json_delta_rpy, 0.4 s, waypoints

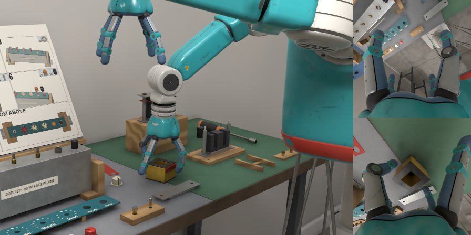R 501 -50 888, 0 0 -100, -100 -3 0, 78, tips 0 -46 123, 95 0 110, 0 45 123, -92 0 112. L 437 174 1189, 0 0 -100, 0 -100 0, 126, tips 0 73 123, 73 0 123, 0 -73 123, -73 0 123. Base. Camera -156 960 1324, 51 -82 -25, -85 -53 3

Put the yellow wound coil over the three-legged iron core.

{"right": {"position": {"x": 0.2, "y": -0.1, "z": 0.5}, "rotation": {"roll": 0.0, "pitch": -0.1, "yaw": 0.0}, "grip": 0.54, "thumb": {"thumb_x": 0.0, "thumb_y": 4.5, "thumb_z": 0.0}, "index": {"index_x": 1.7, "index_y": 0.0, "index_z": -1.7}, "middle": {"middle_x": 0.0, "middle_y": -4.5, "middle_z": 0.0}, "ring": {"ring_x": -3.9, "ring_y": 0.0, "ring_z": -3.9}}, "left": {"position": {"x": -0.2, "y": -0.1, "z": 0.1}, "rotation": {"roll": 0.0, "pitch": -0.1, "yaw": 0.0}}, "base": {"forward": 0.1, "left": 0.0, "turn_left": 0.0}}
